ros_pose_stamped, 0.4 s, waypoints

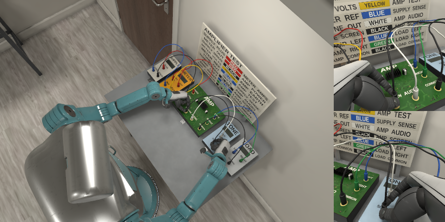R 565 -119 78, 4 54 -84, 100 -5 2, 1, tips 15 36 124, 16 59 125, 7 45 65. L 561 107 78, 4 -54 -84, -100 -3 -2, 0, tips 15 -36 124, 16 -58 125, 6 -44 65. Base. Camera 183 -246 1348, 21 29 -93, 81 -59 0
right_pose: {position: {x: 0.5648, y: -0.1187, z: 0.0778}, orientation: {x: -0.693, y: -0.664, z: -0.210, w: 0.187}}
right_gripper: {position: 0.0006}
right_thumb: {thumb_x: 0.0153, thumb_y: 0.0362, thumb_z: 0.1240}
right_index: {index_x: 0.0160, index_y: 0.0587, index_z: 0.1249}
right_middle: {middle_x: 0.0067, middle_y: 0.0447, middle_z: 0.0651}
left_pose: {position: {x: 0.5608, y: 0.1075, z: 0.0775}, orientation: {x: 0.688, y: -0.668, z: 0.210, w: 0.189}}
left_gripper: {position: 0.0004}
left_thumb: {thumb_x: 0.0152, thumb_y: -0.0355, thumb_z: 0.1244}
left_index: {index_x: 0.0159, index_y: -0.0578, index_z: 0.1253}
left_middle: {middle_x: 0.0062, middle_y: -0.0440, middle_z: 0.0650}
base: {forward: 0.0000, left: 0.0000, turn_left: 0.000}

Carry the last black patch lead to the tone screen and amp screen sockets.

right_pose: {position: {x: 0.5648, y: -0.1187, z: 0.0698}, orientation: {x: -0.693, y: -0.664, z: -0.209, w: 0.187}}
right_gripper: {position: 0.0000}
right_thumb: {thumb_x: 0.0153, thumb_y: 0.0452, thumb_z: 0.1220}
right_index: {index_x: 0.0170, index_y: 0.0497, index_z: 0.1229}
right_middle: {middle_x: 0.0067, middle_y: 0.0447, middle_z: 0.0641}
left_pose: {position: {x: 0.5608, y: 0.1075, z: 0.0695}, orientation: {x: 0.688, y: -0.668, z: 0.209, w: 0.189}}
left_gripper: {position: 0.0000}
left_thumb: {thumb_x: 0.0163, thumb_y: -0.0455, thumb_z: 0.1214}
left_index: {index_x: 0.0179, index_y: -0.0478, index_z: 0.1223}
left_middle: {middle_x: 0.0062, middle_y: -0.0450, middle_z: 0.0640}
base: {forward: 0.0001, left: 0.0005, turn_left: 0.000}
